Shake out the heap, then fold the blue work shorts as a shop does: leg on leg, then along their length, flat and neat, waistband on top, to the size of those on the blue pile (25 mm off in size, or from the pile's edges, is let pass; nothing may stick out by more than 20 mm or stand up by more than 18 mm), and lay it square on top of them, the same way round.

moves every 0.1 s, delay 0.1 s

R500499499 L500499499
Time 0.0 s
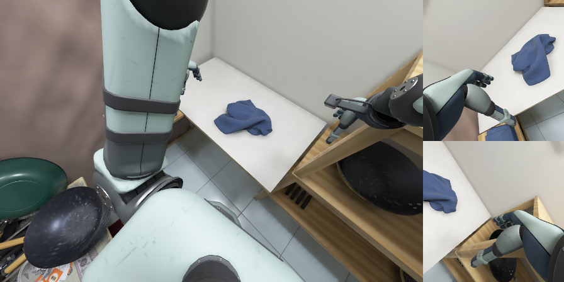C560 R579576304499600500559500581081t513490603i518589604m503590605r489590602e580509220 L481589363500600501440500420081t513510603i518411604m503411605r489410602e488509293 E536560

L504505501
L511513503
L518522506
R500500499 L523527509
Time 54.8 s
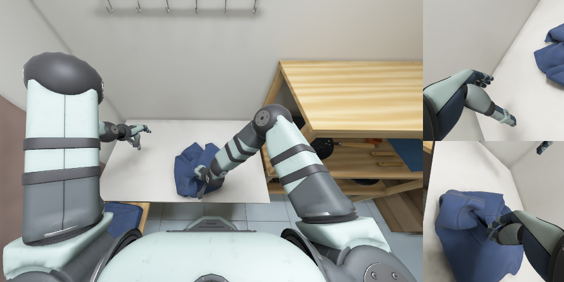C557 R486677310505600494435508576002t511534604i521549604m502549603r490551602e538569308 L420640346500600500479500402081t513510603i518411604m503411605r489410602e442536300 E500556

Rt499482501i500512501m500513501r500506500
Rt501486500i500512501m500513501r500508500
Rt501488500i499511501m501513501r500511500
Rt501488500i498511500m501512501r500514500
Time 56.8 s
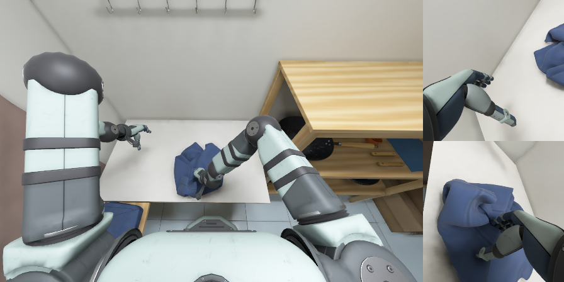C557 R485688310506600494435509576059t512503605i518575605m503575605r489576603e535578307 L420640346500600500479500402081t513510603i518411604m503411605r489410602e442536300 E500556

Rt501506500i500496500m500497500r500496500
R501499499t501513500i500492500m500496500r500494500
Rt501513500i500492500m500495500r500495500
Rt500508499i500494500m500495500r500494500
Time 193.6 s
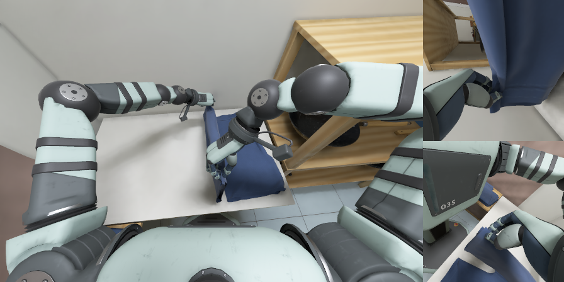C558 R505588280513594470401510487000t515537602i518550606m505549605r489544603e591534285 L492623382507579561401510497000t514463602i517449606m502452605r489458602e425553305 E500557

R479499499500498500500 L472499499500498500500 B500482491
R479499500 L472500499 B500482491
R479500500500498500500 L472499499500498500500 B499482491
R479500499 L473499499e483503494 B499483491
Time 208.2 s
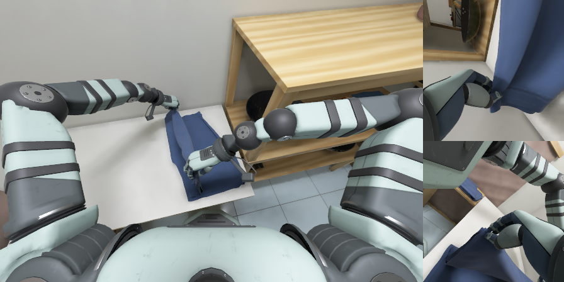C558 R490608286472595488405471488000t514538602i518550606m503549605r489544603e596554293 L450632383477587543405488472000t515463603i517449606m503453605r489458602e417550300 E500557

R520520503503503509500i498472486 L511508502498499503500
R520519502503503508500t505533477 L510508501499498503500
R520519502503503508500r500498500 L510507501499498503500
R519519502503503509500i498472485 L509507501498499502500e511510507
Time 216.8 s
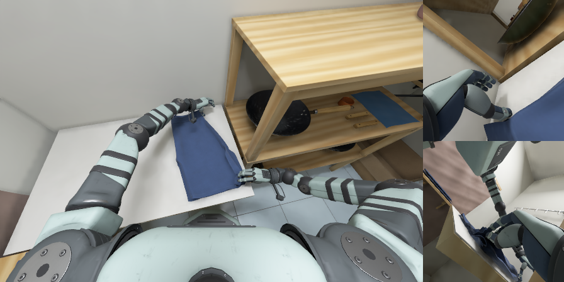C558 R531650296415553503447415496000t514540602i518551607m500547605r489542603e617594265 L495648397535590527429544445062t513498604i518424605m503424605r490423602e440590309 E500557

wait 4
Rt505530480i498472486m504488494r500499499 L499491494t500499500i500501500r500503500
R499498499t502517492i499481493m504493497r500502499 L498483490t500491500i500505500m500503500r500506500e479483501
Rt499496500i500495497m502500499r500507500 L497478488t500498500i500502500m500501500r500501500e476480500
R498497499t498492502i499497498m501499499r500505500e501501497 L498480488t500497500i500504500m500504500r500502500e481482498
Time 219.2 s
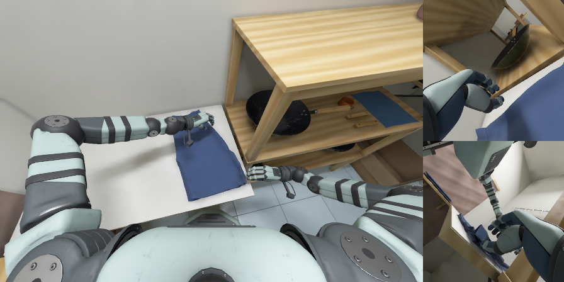C558 R543648298416553503446416496025t512521605i518558605m503558605r489558603e620590260 L497635355540587528429549449016t513473603i517446605m503444605r490444602e404572298 E500557

R503494498499501495500 L502499466501502499500t500498501i500504500m500505500
R504492498499501494500 L502499467t500496500i500505500m500506500r500504500
R504491498498502493500 L501499468500501499500t500495500
R504491498498502493500 L502498470501501498500t501490497i500506498m500503499r500504500
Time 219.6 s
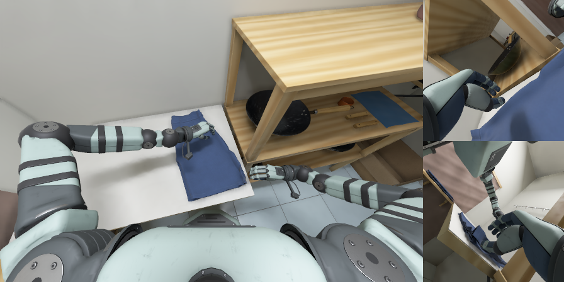C558 R544646298419559504441419498025t512521605i518558605m503558605r489558603e622586258 L498635343541587528429550450012t513473605i517449605m504449605r490449603e401573296 E500557

R504491497498502493500 L501499472t500499500i500502500m500502500r500502500
R504492497499502493500 L501500475t500499500i500503500m500504500r500504500
R503493498499501494500 L501499478501501499500t499500501i500503501m500504500r500506500
R503494499499501495500 L501499482t500497501i500505500m500505500
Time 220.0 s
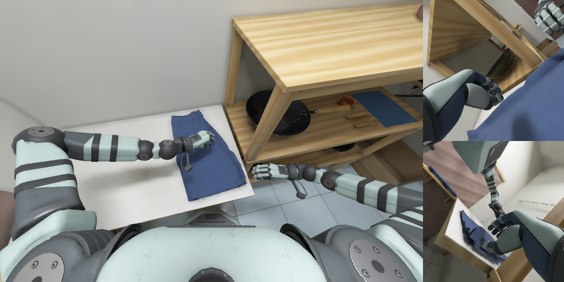C558 R547643297426567505433426502025t512521605i518558605m503558605r489558603e625580251 L499635330543586529429551451002t513469604i517454605m504453605r490453603e398575293 E500557

R501496499 L500500489m500504500
R500498499 L500500495t500496500
Lt501489496i500507497m500503498
Lt503475488i499515493m500507496
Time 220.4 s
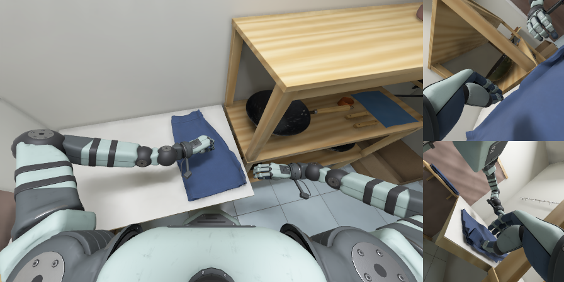C558 R547642297429570504430428504025t512521605i518558605m503558605r489558603e625580249 L499635326543585529429552452000t513466605i518457606m504458605r490458603e397576293 E500557

Lt504471484i498518491m501508495
Lt503481491i499513495m501505498
Lt502492496i500508497m500502499
L500500500t500501500i502503499m498500501
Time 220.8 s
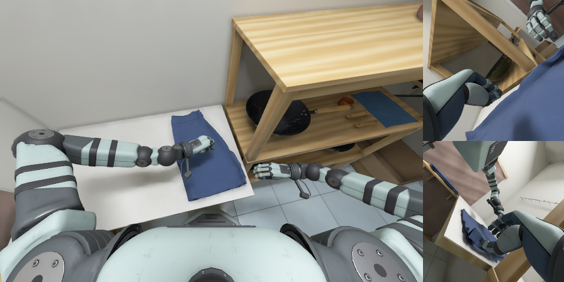C558 R547642297429570504430428504025t512521605i518558605m503558605r489558603e625580249 L499635326543585529429552452000t512461603i515456606m504459604r490458603e397576293 E500557

Lt501501499m499499500
hold
hold
R493499498500499495500t500503500i500499500m500499500r500498500 L493501515499499501500t500498499e499500499
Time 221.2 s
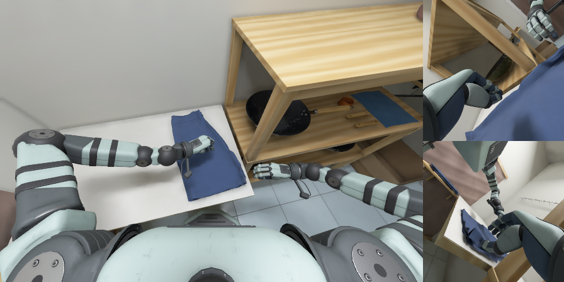C558 R547642297429570504430428504025t512521605i518558605m503558605r489558603e625580249 L499635327543585529429552452000t512465603i518459605m503459605r490458603e397576293 E500557

R488498497499499491500t501509498i499496499m500498499r500496500 L488503531499497501500i500499500e501497501
R485498497500499489500t500502500i500499500m500498500r500498500 L485504539499496501500m500501500e504493504
R485499497500499488500t500503500i500496500m500496500r500496500 L486504539499497502500e506495506
R486498497500499488500m500496501 L486503538498497502500
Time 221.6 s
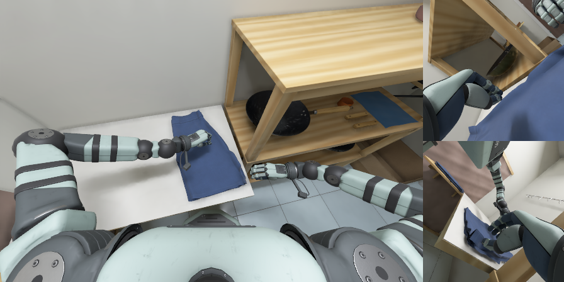C558 R543642296437578503422437503018t513525604i518556605m503556605r489555603e625579250 L495637339541586529430550449000t511466603i518460605m503459605r490458603e398574294 E500557

R486498497499499488500t500503500i500496500m500495500r500496500 L486503538499496502500
R486498496499498489500t500503499m500499499r500497500 L486503538499496502500
R485498497500498489500t501513496i500493498m500496498r500496500 L486504538499497502500
R485498497500499488500t500499500i500499500m500498500r500498500 L486504538499497502500
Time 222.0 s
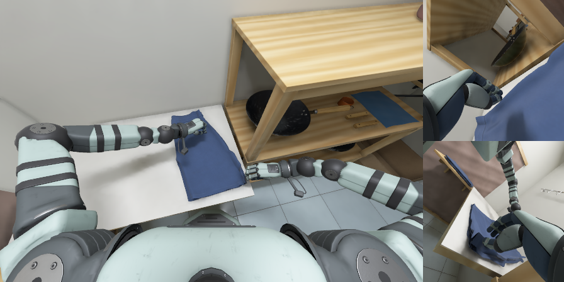C558 R538641295451587501413451502010t513529604i518552605m503552605r489551603e624577253 L489638355537588529431547445000t511466603i518460605m503459605r490458603e402573297 E500557

R485499497500499488500t500500502i500498501m500497501r500496500 L486504538499496501500
R485499497500499489500t499498502i500498501m500497501r500494500 L486504538499496501500
R486499497500499490500t500502501i500496500m500495500r500494499 L486504538498496502500
R491503498500499493500t500505500i500494500m500495500r500495499 L486504538498496502500
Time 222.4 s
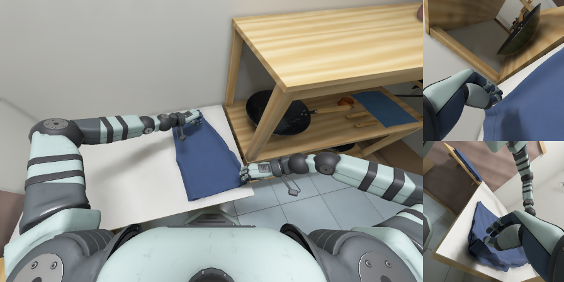C558 R532641294466594500406466501004t513531605i518548605m503548605r489545603e623575260 L483640372534589529433545440000t511466603i518460605m503459605r490458603e408574300 E500557

R495508498t500505500i500495500m500495500 L487503538499496502500e520511511
R497512498t500508497i499496498m500498499 L487504538499497502500
R496514498t502521491i499488495m501494497 L487505536499497502500
R496514498t503525487i499485493m501492496 L493507524
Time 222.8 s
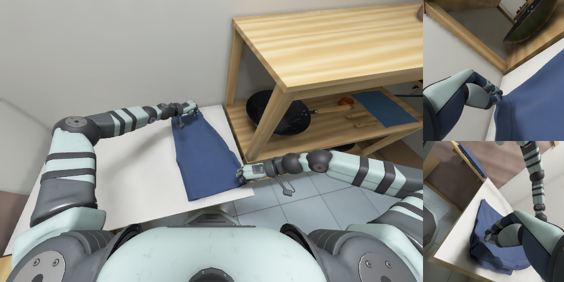C558 R530645293470596500404470500000t512536604i518544605m503543605r489542602e621576264 L478642388530591528435541436000t511466603i518460605m503459605r490458603e417578305 E500557

R497514498t502515494i499490496m500495498 L501510510
R497513498t502504499i499495498m500498500 L505512502
R498511498t502507498i500493497m500498499r500496500 L505511501
R500506499t504522488i499484492m501493496 L506512501
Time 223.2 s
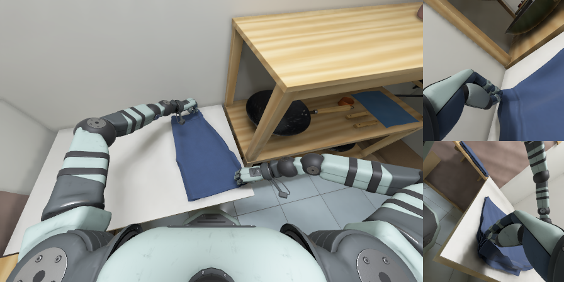C558 R529651293470595500405470500000t512539603i518544606m503542605r489542602e620578266 L478647393529591528436541435000t511466603i518460605m503459605r490458603e422582306 E500557

R503502500t507535475i498476486m501489493 L506511502
R505501501t508535474i498475486m501488493 L505508501t502491497i500504498m501503499r500504500
R507501501 L504504501t504475487i498513493m501507496
R507501501 L504503501t507463476i497521487m501511493
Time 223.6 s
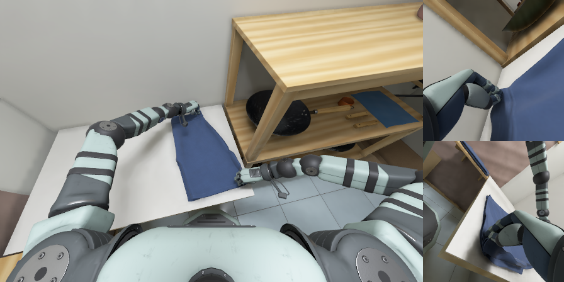C558 R530653293470595500405470500000t511543602i518539604m504542605r489538602e620578265 L480651394529591529435541435000t511464603i519461605m503460605r490460603e425585307 E500557

R508501502t507531476 L505503501t508465475i497521486m501511493
R508501502 L505503501t508468477i498519488
R508501502 L506503501i498519488
R508501501 L505503501t508468477
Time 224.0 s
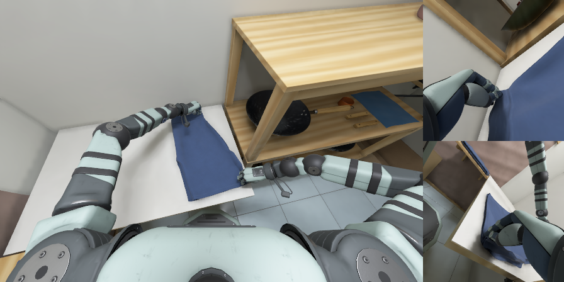C558 R534653295470595500405470500000t511543602i518539604m504542605r489538602e621578264 L483653394529591528435541435000t511459601i517463603m504458605r490462603e428587307 E500557

R508501501 L504503501
R506501501 Li497520487
R505501501
hold
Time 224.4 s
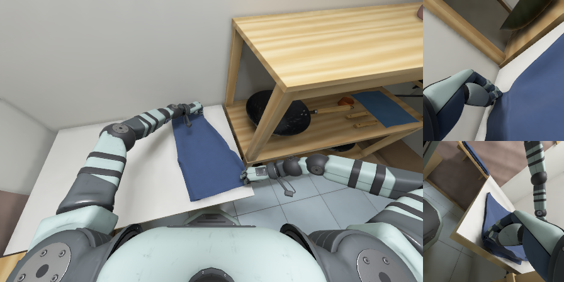C558 R537653295470595500405470500000t511543602i518539604m504542605r489538602e622578262 L484654395529591529435541435000t511458601i518463603m504458605r490462603e430589308 E500557

hold
R500501499
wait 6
R500500499 L500498498
R500494499 L500493497
R501488499 L500487496
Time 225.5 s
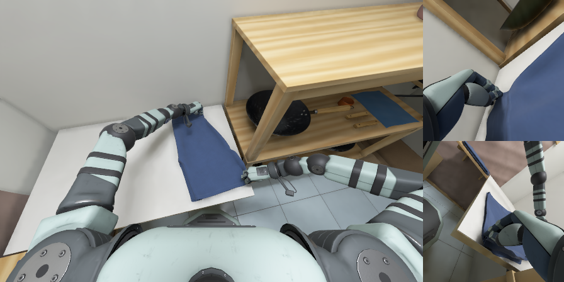C558 R537653296470595500405470500000t511543602i518539604m504542605r489538602e622577262 L484653395529591529435541435000t511458601i518463603m503458605r490462603e429588308 E500557

R501484499 L500483495
R501483500 L499483494
R500483500m501488493 L499484494
R500484500 L498484493500499500500
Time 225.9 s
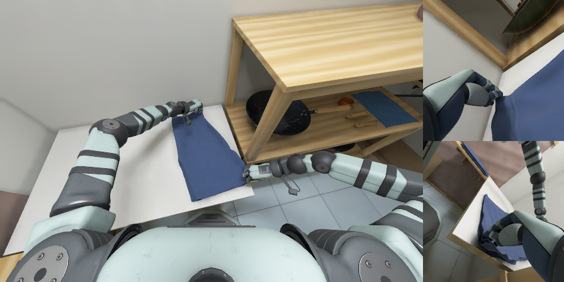C558 R538647296470595500405470500000t511543602i518539604m503542605r489538602e623575259 L484647394529591529436541435000t511458601i518463603m503458605r490462603e425582307 E500557

R499488500500501500500 L493486486499497500500
R498492500500502500500 L486489476499495501500e470486490
R498493500500503500500r500504500 L480489467498493501500t507471480i498517489m501512493r500496500
R498492501500504500500 L476488461498491502500t505477485i499513493m501509495
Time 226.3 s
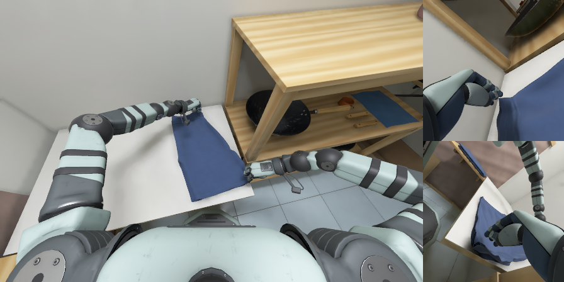C558 R538642296470595500405470502000t511544601i518539604m503542604r489538602e623574256 L480642387526592529439539431000t511458601i518463603m503458605r490462603e413574303 E500557

R498491501500504500500t506525483i498484491m501490495 L474486457497490502500t503484491i500508496m500507497
R498491501500504500500t504518488i499488494m501493496 L473487455497490502500t502492495i501504498m499505498
R498491501500504500500t502511493i500493497m500495498 L473486454497489501500t502500499i504500500m498503499
R498491502500504500500t500504497i501498500m498498500 L473487454497489502500t502503500i505497501m500502499e467488469
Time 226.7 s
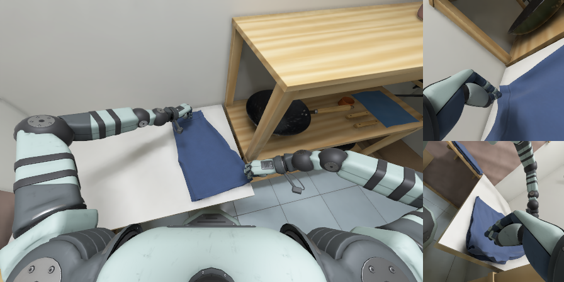C558 R537639297470595502405470508000t511543601i517539604m504542605r489542602e624574255 L469636370520593529449535422000t509459601i517463604m502456606r490458603e398566293 E500557

R498492501500504500500t500496500i502502501m499500501 L474486456497490502500e470493469
R498492501500504500500t499496501i500502501e501500498 L476487459497491502500
R498493501500503500500t499497500 L479489465498492501500i500498501
R499495500500502500500 L483493472498493501500i500499501
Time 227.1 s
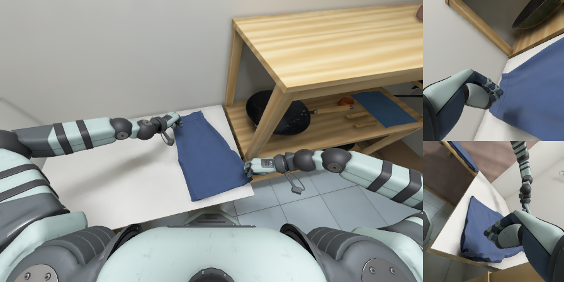C558 R537636298470595504405470513000t511540601i520541605m502541605r489542602e625574253 L459632352513595528460531414000t510461601i520460604m502457606r490458603e386564280 E500557

L491495484
R500498500500501500500 L497498494
Li499501500
Rt499499500 Lm501502500
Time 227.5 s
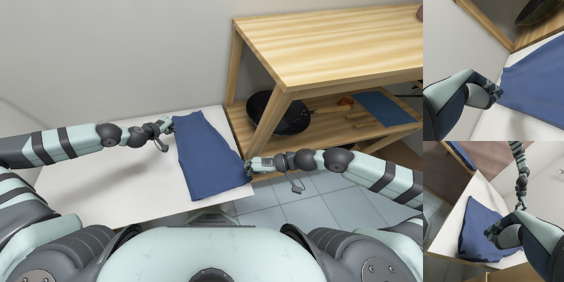C558 R537635298470595504406470514000t511540601i520541605m502541605r489542602e625574253 L455630347512595528464530411000t510462601i520459605m502457606r490458603e384564277 E500557

L500499499
Li500501500
B497502503
Rt498498500i501501500 Lm500501499 B488507511
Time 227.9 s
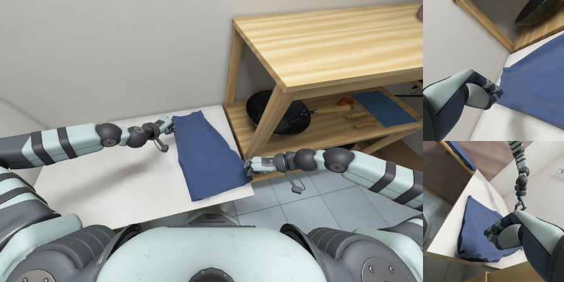C558 R537635298470595504406470515000t511540601i520541605m502541605r489542602e624574253 L455630347512595528464530411000t510462601i520459605m503458606r490458603e384564276 E500557

Rm501500500 B474514522
R497498496 B461520532
Ri501503501 Li499500500 B451524540
Lm501502499 B446527544
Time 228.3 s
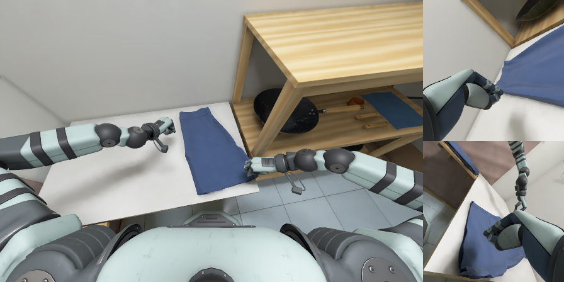C558 R536635297470595504406470515000t511539601i520539605m503541605r489542602e622574250 L455630346511595527464530411000t510462601i519460605m503458606r490458603e381564270 E500557

B446527544
Li500501500 B451525541
R501501501500500500500 B459520535
R502501501 B471515525
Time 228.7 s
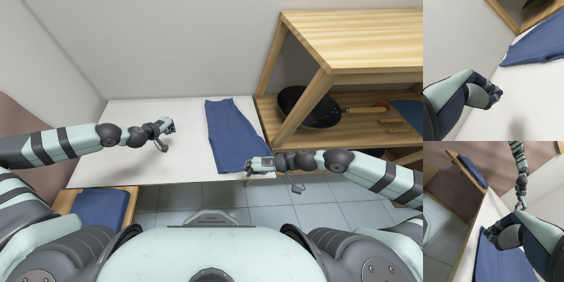C557 R537635299471596504406470515000t512539601i521541605m503541605r489542602e624574253 L455630347512595528464530412000t510462601i519460605m503458606r490458603e383564274 E500557

B485508513
hold
hold
hold
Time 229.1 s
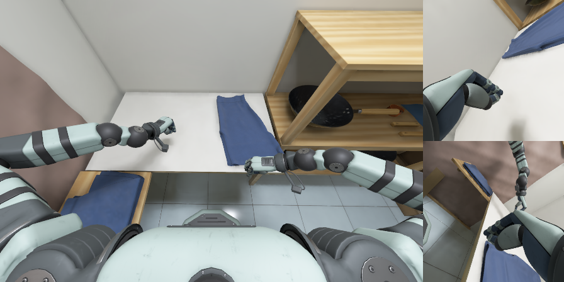C558 R537635299471596504406470515000t512539601i521541605m503541605r489542602e625574254 L455630347512595528464530412000t510462601i519460605m503458606r490458603e385564278 E500557

Rm499501501
hold
hold
Rm500501500
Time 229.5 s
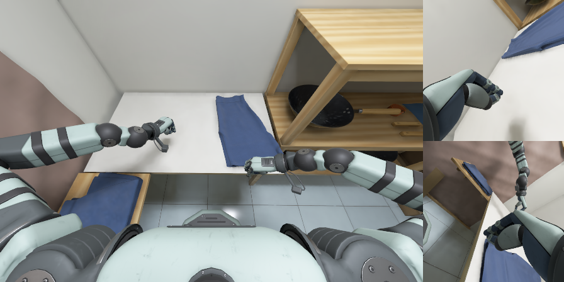C558 R537635298471595504406470515000t511539600i521541605m503541605r489542602e625574253 L455630347512595528464530412000t510462601i519460605m503458606r490458603e384564277 E500557

hold
hold
hold
R504500509500506498500 L509501501499498500500m500501499
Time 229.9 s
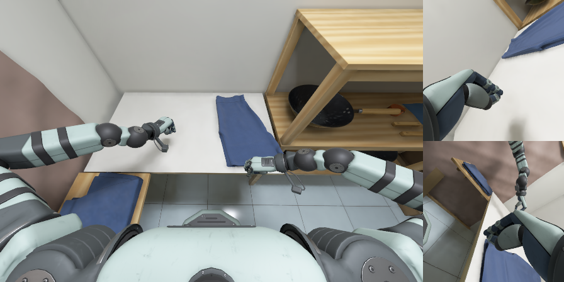C558 R537635298471595504406470515000t511539600i521541605m503541605r489542602e625574253 L455630347512595527464530411000t510462601i519460605m503458606r490458603e384564276 E500557

R508501519499513497500t498496501i501504501m500502501r500502500 L518503504498496500500t500501501i499500500m500500499r500499500
R510502525499516496500t498490501i501508502m499507501r500506500 L523504506497495500500t500506502i500495502m500495500r500494500
R510502525499516496500t498491501i501510502m500505501r500505500 L523504506496495500500i500495502m500496500r500496500
R509501524499516496500t499491501i501510502m500507500r500506500 L522503505496496500500t500509501i501493501m500494500r500494500
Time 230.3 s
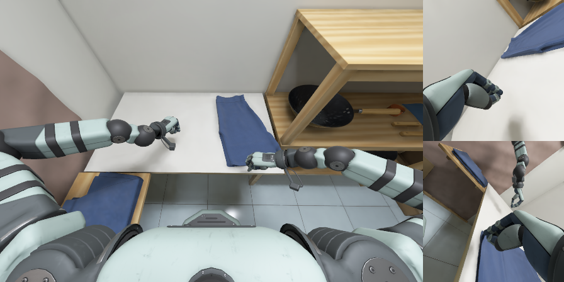C558 R540636306476597507408475531000t510534601i521544606m502545606r489545602e624574254 L462631349510596525469527409000t510465602i519457606m503455606r490455602e393560287 E500557

R509501523499516496500t501496502i500507502m501503500r500503500 L521503505497496499500t501503501i500495501m500499500r500499500
R509502523499516496500t501495502i500508501m501505500r500505500 L522504505497495499500t501504501i499494500m500497500r500496500
R509502524500516496500t501498501i499503499m500502500r500502500 L522504506497495500500i499498499
R509502525500516496500t501496501i499504499m500505500r500505500 L522504506497495500500t501505500i499495499m500495500r500494500e530499521
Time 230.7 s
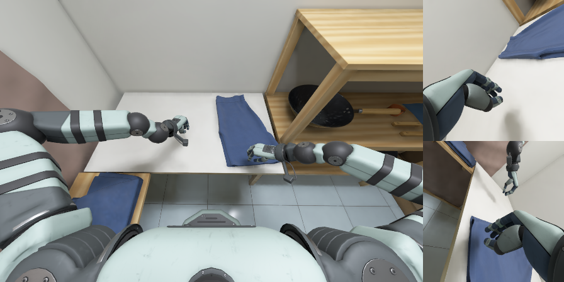C558 R543637315482598510416480549011t510527603i521551608m503550606r489550602e624573256 L470633351510597521475523406006t511470604i519451607m503452606r490451602e401559294 E500557

R509501524499516496500t501500501i498500499m500501500r500501500 L522503505497495500500t501501500i500499499m500499499r500499500e528501518
R509501524499516496500t501497501i499503499m500504500r500504500 L521504505496495500500t501503500i500496500m500497500r500497500
R508501524499516496500t501499500i499501499m500502500r500502500 L521504505496496500500i500498500
R508502524499516496500t501496500i499504499m500505500r500505500 L522504506497496500500t501505501i499494500m500494500r500495500
